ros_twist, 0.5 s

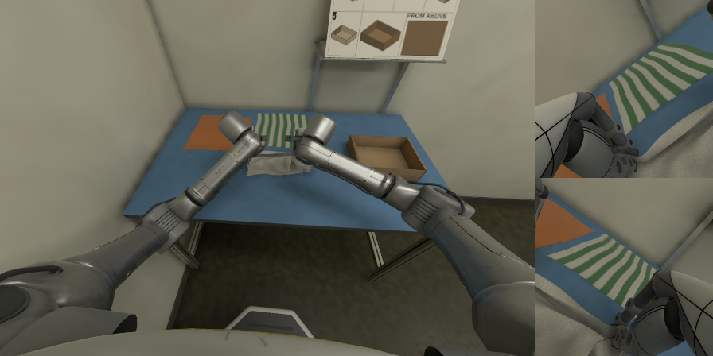R 734 -63 868, 5 8 -100, 99 9 5, 0, tips 17 43 134, 26 55 136, 2 54 135, -11 49 130. L 734 128 869, 8 -1 -100, -100 0 -8, 0, tips 17 -40 133, 26 -52 135, 5 -49 134, -11 -51 132. Base. Head 5 50. Camera 133 7 1416, 64 6 -77, 9 -100 0

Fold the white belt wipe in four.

right_twist: {linear: {x: -0.077, y: -0.009, z: 0.100}, angular: {x: 0.01, y: -0.11, z: -0.04}}
right_gripper: {position: 0.000}
right_thumb: {thumb_x: 0.000, thumb_y: 0.000, thumb_z: 0.000}
right_index: {index_x: 0.000, index_y: 0.000, index_z: 0.000}
right_middle: {middle_x: 0.000, middle_y: 0.000, middle_z: 0.000}
right_ring: {ring_x: 0.000, ring_y: 0.000, ring_z: 0.000}
left_twist: {linear: {x: -0.078, y: -0.006, z: 0.099}, angular: {x: -0.02, y: -0.09, z: -0.01}}
left_gripper: {position: 0.000}
left_thumb: {thumb_x: 0.000, thumb_y: 0.000, thumb_z: 0.000}
left_index: {index_x: 0.000, index_y: 0.000, index_z: 0.000}
left_middle: {middle_x: 0.000, middle_y: 0.000, middle_z: 0.000}
left_ring: {ring_x: 0.000, ring_y: 0.000, ring_z: 0.000}
cmd_vel: {linear: {x: 0.000, y: 0.000}, angular: {z: 0.000}}
head: {pan: 0.00, tilt: 0.00}
